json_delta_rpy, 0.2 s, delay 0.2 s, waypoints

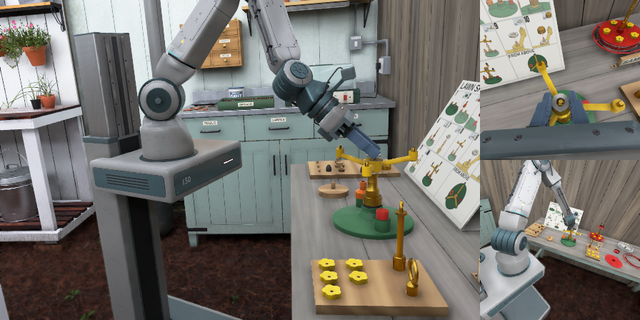R 624 4 163, 72 16 -67, 22 -98 0, 26. Base. Camera 810 -814 365, -52 82 -25, 85 52 -7

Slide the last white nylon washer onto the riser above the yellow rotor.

{"arm": {"position": {"x": -0.7, "y": 0.1, "z": -4.9}, "rotation": {"roll": 0.0, "pitch": 0.0, "yaw": 0.5}, "grip": 0.20}}
